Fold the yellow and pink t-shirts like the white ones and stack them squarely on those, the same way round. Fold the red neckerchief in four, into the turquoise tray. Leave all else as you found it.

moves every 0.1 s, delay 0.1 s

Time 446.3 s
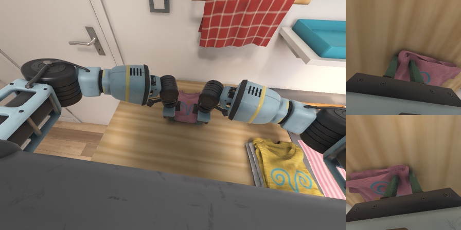C555 R533633335498599513486513402025e597566285 L500631341506599512514487598025e426553313 E508555

R501502502500500500495e499497501 L500502502499500500495
R501502502500500500500 L501502502
R501503502499500500494 L500503502499500501494
R501503502 L500502502
R501503502500500500494 L500503502500500500494
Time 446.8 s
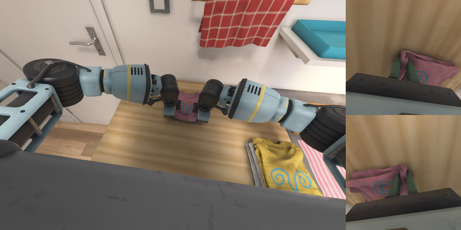C555 R533633336498599513486512402016e596565285 L500632342505599512514488598016e427553313 E508555

R501503503 L500503502
R501503503499500500495 L499503502499500500496
R501503503 L499503503
R501504503500500500495 L499504502500500501495
R501504503500500500495 L499503503500500501495
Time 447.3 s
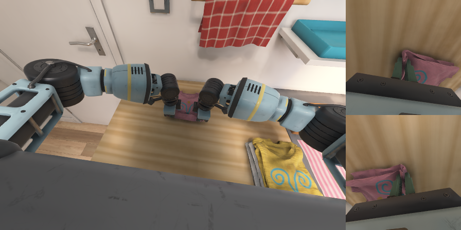C555 R534632337498599513486513402008e596565285 L501631343505599512514487598008e427553313 E508555

L499503503
R501504502
hold
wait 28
R501500501 L499499502500500500500
R501494502 L499493502
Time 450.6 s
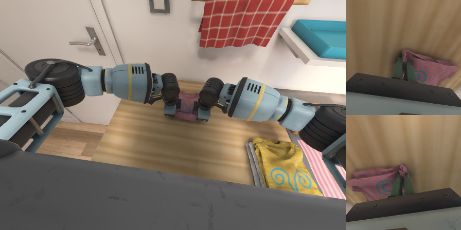C555 R534632337498599513486512402007e596565286 L501631343505599512514488598008e428553314 E508555

R501483502501501500500 L500483502501500499500
R501472502502500500500 L500472501502500499500
R501464500503500501500 L501463501502500498500
R500459500503500501500 L501460500502500498500e492477501
R500459499503500500500e507478502 L500459500503500499500
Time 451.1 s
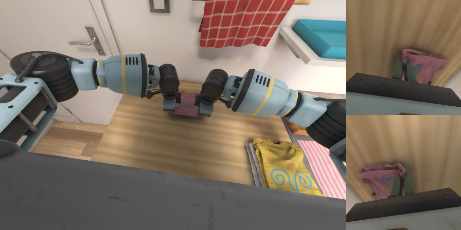C555 R534621338497599516486515402007e598560285 L501620344507599514514485598008e425548313 E508555

R500458499504500500500e506477501 L500458499504500499500
R500457499504500500500e505478500 L500457499504500499500
R500459498504500500500e504480500 L500459498504500499500
R500459498504500500500e504480500 L500459498503500499500
R500459497503501500500e503480500 L500458498503500499500
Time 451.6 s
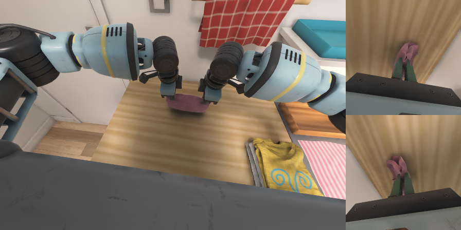C555 R534596337497597523486522404007e602546285 L501595343510597521513478597008e420532312 E508555

R499459496503501501500e501479500 L499458497504500499500
R499459495503500501500 L499459495504500499500
R499459494503500500500 L500459494503500498500
R499460492503500500500 L499460493502500499500
R499463492503500500500 L499463493502500499500
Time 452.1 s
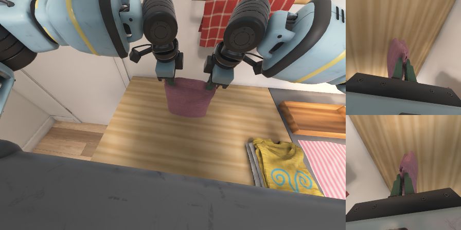C555 R533573335496596529485528405007e603535285 L500572340512596527512472595007e417521310 E508555

R499469493502500500500 L499469493502500499500
R499478495 L499478495
R499487497501500500500 L499487497501500500500
R500494499 L500494500
hold
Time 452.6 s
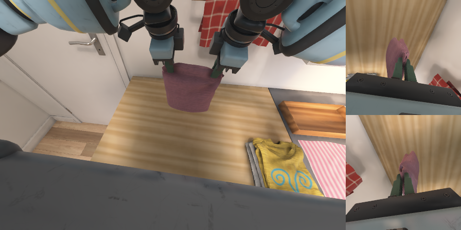C555 R533561332496595532485531406007e603530284 L500559337513595529512469594007e417517308 E508555

hold
hold
hold
hold
hold
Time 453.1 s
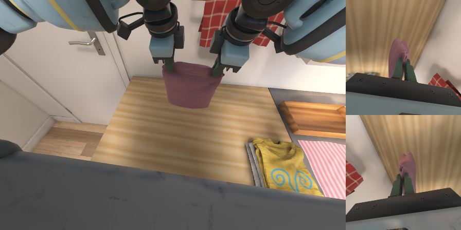C555 R533560332496595532485531406007e603530284 L500559338513595529512469594007e417517308 E508555

hold
hold
hold
hold
L500500500501500500500
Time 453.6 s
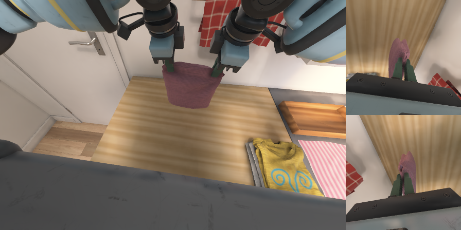C555 R533561332496595532485531406007e603530284 L500559338513595529512469594007e417517308 E508555

hold
hold
hold
hold
hold
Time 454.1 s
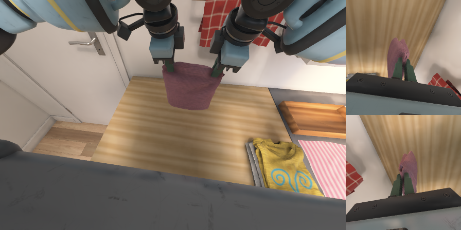C555 R533561332496595532485531406007e603530284 L500559338513595530512469594007e417517308 E508555

hold
hold
hold
hold
hold
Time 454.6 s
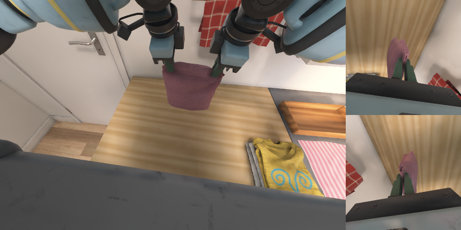C555 R533561332496595532485531406007e603530284 L500559338513595530512469594007e417517308 E508555

B500499500
B499496500
B498492500
B497488500
B497485500
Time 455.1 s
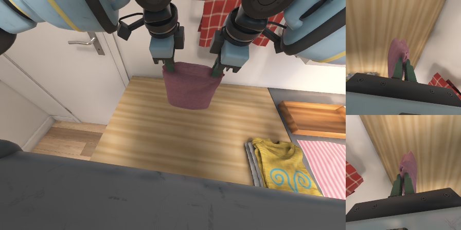C555 R533561332496595532485531406007e603530284 L500559338513595529512469594007e417517308 E508555

B496481500
B496478500
B495475500
B494473500
B493470500
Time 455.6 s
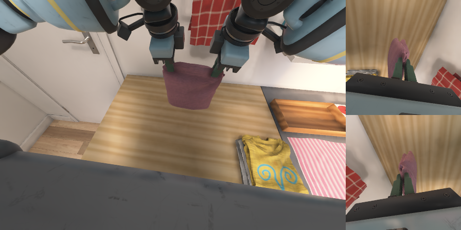C555 R533561332496595532485531406007e604530284 L500559338513595529512469594007e418517308 E508555

B493468500
B493466500
B493465500
B492463500
B492462500
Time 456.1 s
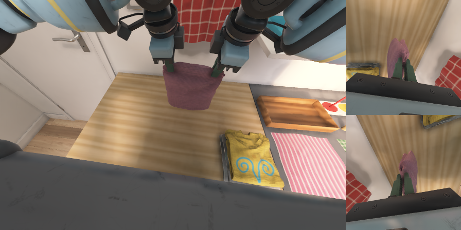C555 R533561332496595532485531406007e603530284 L500559338513595530512469594007e417517308 E508555

B492461500
B492461500
B492461500
B492462500
B492462500
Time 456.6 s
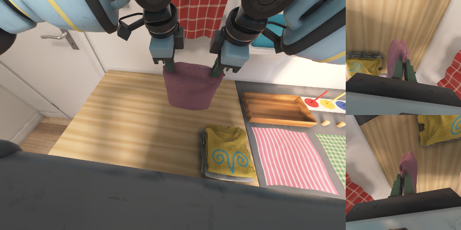C555 R533561332496595532485531406007e604530284 L500559338513595530512469594007e419517308 E508555

B492463500
B492465500
B493466500
B493468500
B494471501
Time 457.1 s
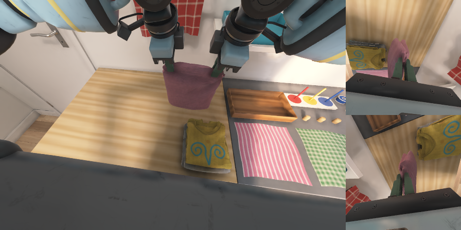C555 R533561332496595532485531406007e604530284 L500559338513595530512469594007e418517308 E508555

B494474500
B495476500
L499500500 B496479500
B497483500
B497486500
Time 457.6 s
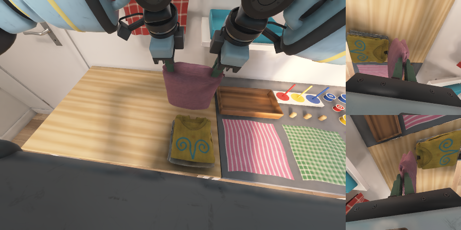C555 R533561332496595532485531406007e602530285 L500559338513595530512469594007e417517308 E508555

B497489500
B498493500
hold
hold
hold
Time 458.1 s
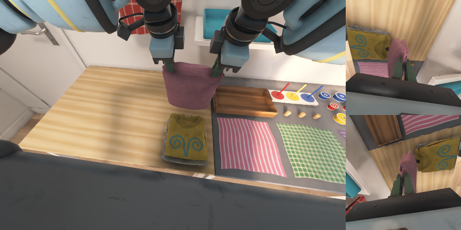C555 R533561332496595532485531406007e602530285 L500559338513595530512469594007e416517309 E508555

hold
hold
hold
hold
hold
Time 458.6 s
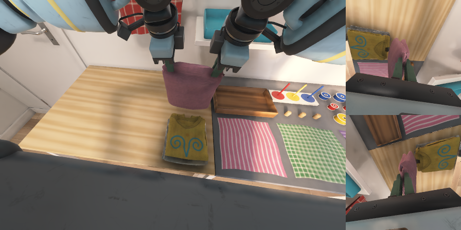C555 R533561332496595532485531406007e602530284 L500559338513595530512469594007e417517308 E508555

hold
hold
hold
hold
E490500
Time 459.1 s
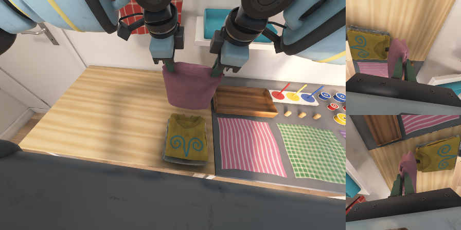C555 R533561332496595532485531406007e603530284 L500559337513595530512469594007e417517308 E508555

E475500
E464500
E470500
hold
hold
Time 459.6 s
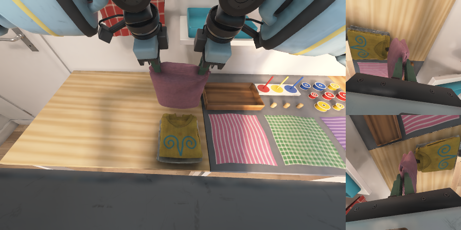C555 R521561335492595531496531405007e596530296 L488559337509595531501469595007e409517298 E501555

hold
hold
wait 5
B492498500
B478495501
B466493502
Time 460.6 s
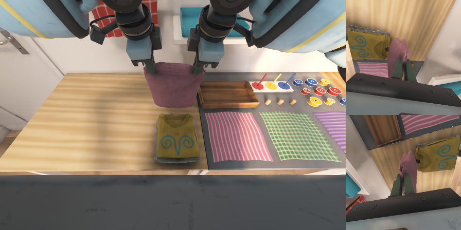C555 R519561335492595530498530405007e595530295 L485560336509595530499469595007e408517293 E500555

B463492502
B472494501
B488497501
hold
hold
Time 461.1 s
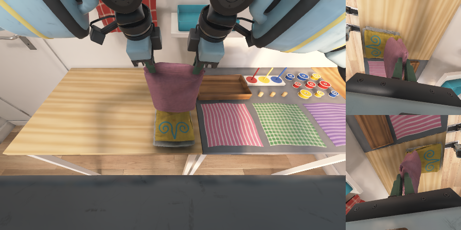C554 R519560336491595532498532405007e594530300 L485559337508594532499468595007e407517298 E500555

hold
hold
hold
hold
hold
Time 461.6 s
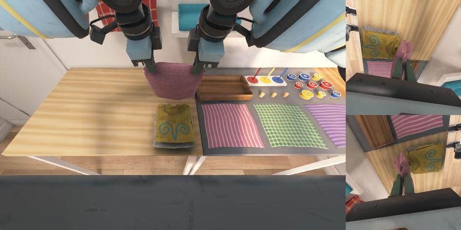C555 R519560335492595531498531405007e594530298 L485559336508595531499469595007e407517296 E500555

hold
hold
hold
hold
hold
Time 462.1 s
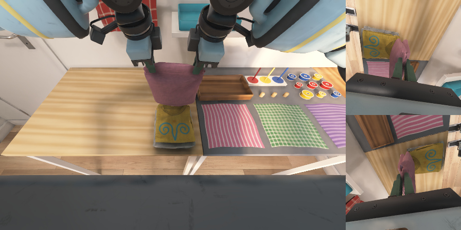C555 R519561335492595531498531405007e594530298 L485559336508595531499469595007e407517296 E500555

hold
hold
hold
hold
hold
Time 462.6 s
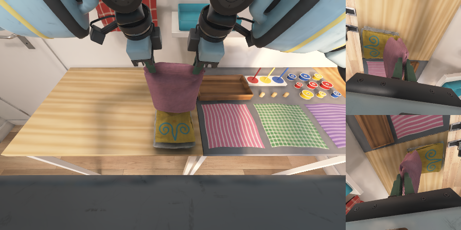C555 R519561335492595531498531405007e594530298 L485559336508595531499469595007e407517296 E500555

hold
R500500500502500500500 L500500500502499500500
R500500500504499499500 L500500500503499500500
R499501500506498499500 L499501499506498500500
R499502499509498498500 L499503498509497499500
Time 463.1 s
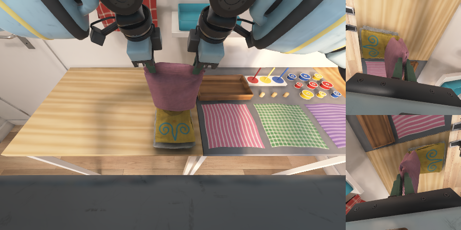C555 R519561335492594533499533406007e595530298 L485559336508594533498467594007e407517296 E500555

R499505499512499498500 L499505497512497499500
R499507499514499498500 L499507495513497500500
R500511499514499499500 L499510495514498500500
R501514497514500499500 L500513494514499500500
R501518494513500500500 L500518493513499500500
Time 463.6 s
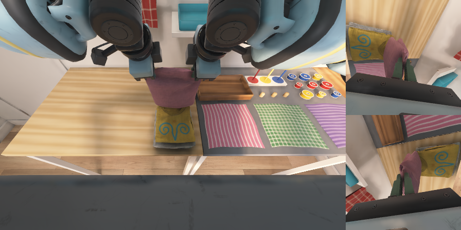C555 R518565335494584555503555416007e597533297 L485564334507583555493446584007e403518295 E500555

R500520493511500500500 L501520492511499500500
R500517494508500500500 L501517493508500500500e502504503
R500510496505500500500 L501510496505500500500
R500505497 L500504498
R500501499
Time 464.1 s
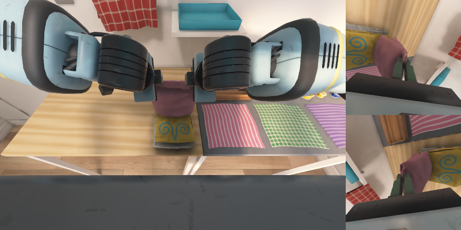C555 R518572332494574567503567426007e598537297 L485571331507574567492434575007e404520296 E500555

hold
hold
hold
L500500500
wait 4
R500497501 L500497501
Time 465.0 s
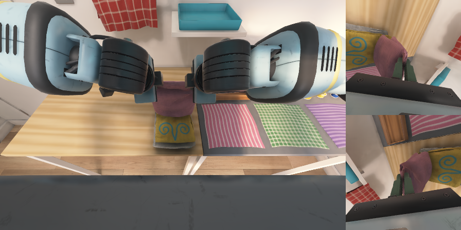C555 R518573331494574567503567426007e598537297 L485571331507574567492434575007e404520296 E500555

R500493502499500500500 L500493503499500500500
R500486505498500500500e499489499 L499486505498500500500
R500482508497500500500e499486499 L499482508497500500500
R499484512496500500500 L499484512496500500500
R499490516495500500500 L500490517496500500500
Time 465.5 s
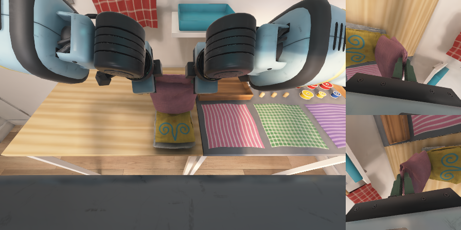C555 R518566335494578563503563422007e598533297 L485565335507578563492438578007e404517295 E500555

R499493523496500500500 L499493524496500500500
R500498528496500500500 L499498528496500500500
R499500529496500500500 L499500529497500500500
R499501527497500500500 L499501526497500500500
R500505517 L499505517
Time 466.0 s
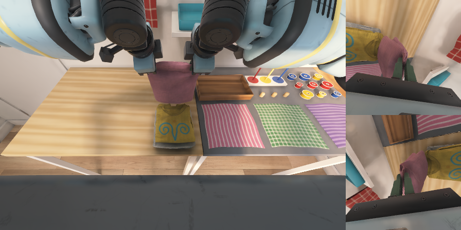C555 R518565348494582557503557418007e595532298 L484563347507582557492443582007e405518296 E500555

R500510507 L500511507
R500517501 L500517501
R500521497 L500521497e497508501
R501519489502500500500 L500518490502500500500e497505500
R501513481503500500500 L501513481503500500500e494501498
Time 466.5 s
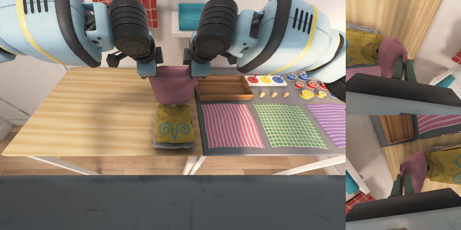C555 R518573350494582556503557418007e595536299 L484571349507582557492444582007e406522297 E500555

R501510475503500500500 L501510474503500500500
R501509473503500500500 L501509472503500500500
R501512474 L501512475
R501512478 L501512478
R502514479e503504499 L501513479
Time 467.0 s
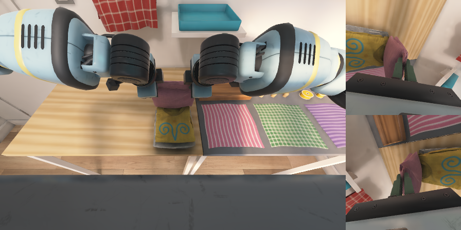C555 R518579337494580560503560420007e598540297 L485578337507580560492440580007e404524297 E500555

R501514480e503504499 L501514479
R501512482499500500500e502505499 L501513481499500500500
R501511484 L501511485
R501510489 L501509490499500500500
R500505494499500500500 L501505494
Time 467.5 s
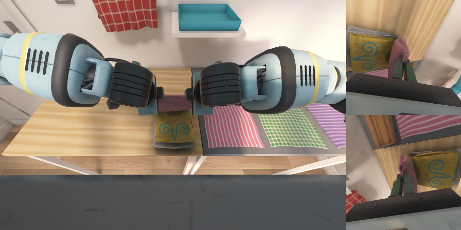C555 R519585327494580559503560420007e599543297 L485584327507580559493441581007e405527298 E500555

R500502497 L500502497
hold
hold
L500500500
hold
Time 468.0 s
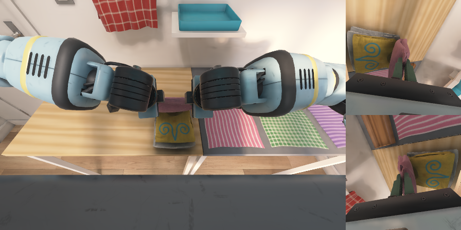C555 R519586326494581559503559419007e599544297 L485585326507581559493442581007e405528298 E500555

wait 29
R500502498 L500502498
R500504496 L500504496499500500500
R500507493498500500500 L501507493498500500500
R501510491497500500500 L501510490497500500500
R501514488496500500500 L501514488497500500500
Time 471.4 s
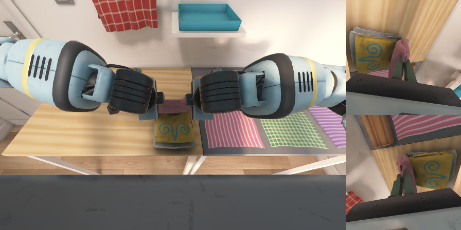C555 R519589324494582557503557418007e599546297 L486588323507582557492443582007e406530298 E500555

R501516486496500500500 L501516487496500500500e503505502
R501517486496500500500 L501516486495500500500
R501516487496500500500 L501516486495500500500
R501517486495500500500 L501517486495501500500
R501517487495499500500 L501517487496501500500
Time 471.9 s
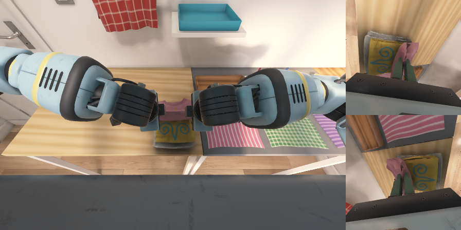C555 R519597317494586551503551414007e600551296 L486596316507586550493450586007e407534300 E500555

R501517487495499500500 L501517487496500500500
R501517487495500500500 L501517487495500500500
R501518488495500500500 L501517488495500500500
R501518488495500500500e500507499 L501517488495500500500
R501516489495500500500 L501517489495500500500
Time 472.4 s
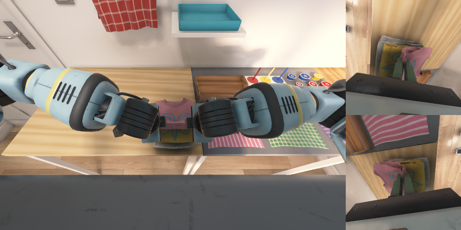C555 R520606310493590543504543410007e600556295 L486605309507590543493458590007e408540300 E500555

R501513491496500500500 L501514491496500500500e502506501
R501509494497500500500 L500509494497500500500
R500506496498500500500 L500506496498500500500
R500504498
hold
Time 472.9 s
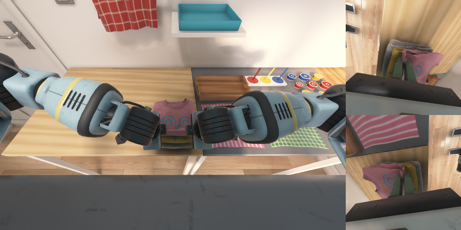C555 R520612306493592538504538408007e600558294 L487611306507592538493463592007e409542301 E500555

hold
hold
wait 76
R500501497 L500501497
R499501495500500500507 L499502495500500500510
R499500494 L499501494500500500506
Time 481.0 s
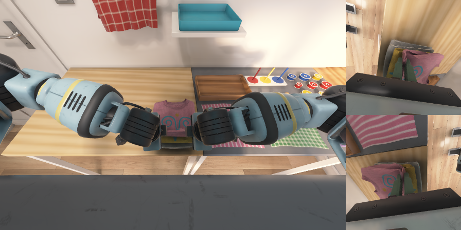C555 R520612305493592538504538408014e600558294 L487611304507592538493463592012e409543301 E500555

R500498495499500500516 L500498494499500500518
R500496492 L500495492
R500493489499500500507 L500493489499500500519
R500489484498500500500 L500489484497500500500
R500485482495500500500 L500485482495501500500
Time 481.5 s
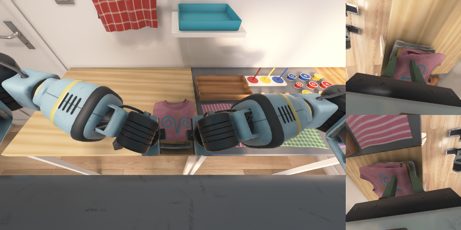C555 R520610301493593536504537407035e600558295 L486609300507593536493464593035e409542301 E500555

R500479486493499499500 L500478487493501500500
R500474492492499500500 L500474493492500500500
R501474497492500500500 L499474498493500500500
R502477501493500500500 L498477501494500500500
R506480504495499501500 L494480504495499498500e486487493
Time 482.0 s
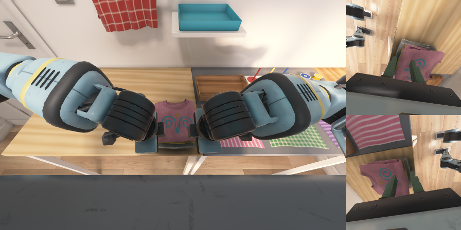C555 R520597296493597523504523403035e600551296 L486595295507597524494477597035e406534299 E500555

R511482507497499502500 L489482508496498497500
R517484511497499503500 L483484512496497496500
R520485514498498504500e530491482 L479485515497496495500
R522489515499498505500 L477489516498495495500
R521492514499499504500 L479492515498496495500
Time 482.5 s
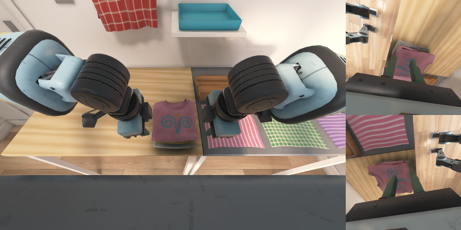C555 R529588301486597518506519402035e613546288 L477587302514597518486484598035e392531291 E500555

R516496511499499503500 L484496512498497496500
R509497507 L489497508500498498500
R505499504 L495499504500499499500
L499500501
hold
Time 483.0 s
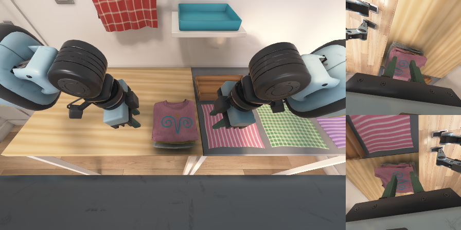C555 R534587305483597517506519402035e619547284 L472585306517597517483486597035e385533287 E500555

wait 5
B501501500
B503504500
B506509500
B509515500
B512520499
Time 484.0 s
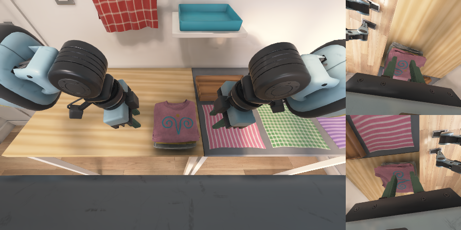C555 R534587305483597517506519402035e618547284 L472585306517597517483486597035e385533287 E500555

B514524499
B516527499
B518530499
B520533499
B522535499
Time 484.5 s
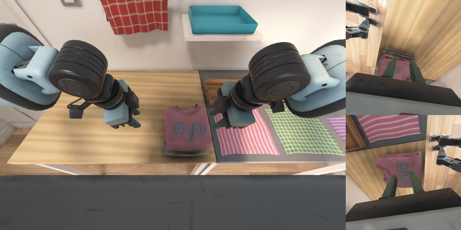C555 R534587305483597517506519402035e616547285 L472585306517597517483486597035e383533288 E500555

B523537499
B523537499
B522537499
B522537499
B521535499
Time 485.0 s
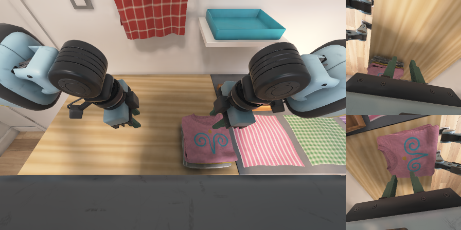C555 R534587305483597517506519402035e616547285 L472586305517597517483486597035e383533288 E500555

B520533499
B519531499
B517528499
B515524500
B512520500
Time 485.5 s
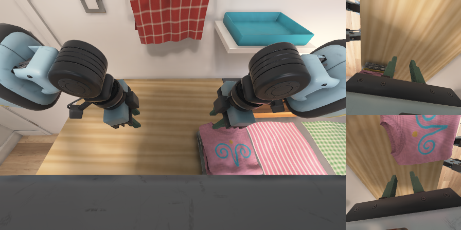C555 R534587305483597517506519402035e618547284 L472586305517597517483486597035e384533287 E500555

R501500499 B509515500
B506510499
B503505500
hold
hold
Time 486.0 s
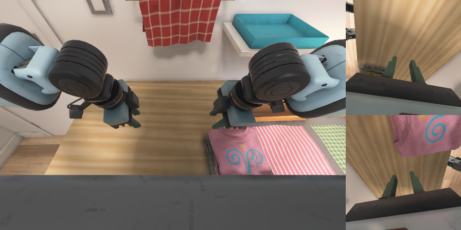C555 R534587305483597517506519402035e619547284 L472586305517597517483486597035e385533287 E500555

hold
hold
hold
hold
hold
